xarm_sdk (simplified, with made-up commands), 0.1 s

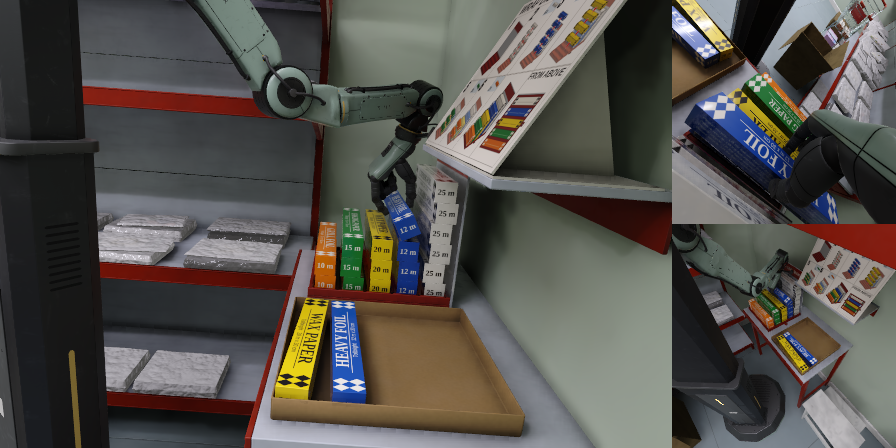R 623 -212 976, 38 -16 -91, -57 74 -37, 24, tips 19 28 149, 19 88 150, 8 54 76, -13 52 68. Base. Camera -382 -790 1210, 77 59 -25, 62 -78 7
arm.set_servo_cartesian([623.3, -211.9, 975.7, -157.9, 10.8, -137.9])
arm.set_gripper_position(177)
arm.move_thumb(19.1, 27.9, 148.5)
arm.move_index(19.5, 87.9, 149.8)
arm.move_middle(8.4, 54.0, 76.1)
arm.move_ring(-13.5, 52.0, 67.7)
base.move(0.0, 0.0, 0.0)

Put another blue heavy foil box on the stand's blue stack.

arm.set_servo_cartesian([623.0, -211.5, 975.4, -157.9, 10.7, -137.9])
arm.set_gripper_position(181)
arm.move_thumb(19.2, 27.3, 148.4)
arm.move_index(20.5, 88.9, 149.8)
arm.move_middle(8.4, 54.0, 76.0)
arm.move_ring(-13.5, 52.0, 67.6)
base.move(0.1, 0.1, 0.0)
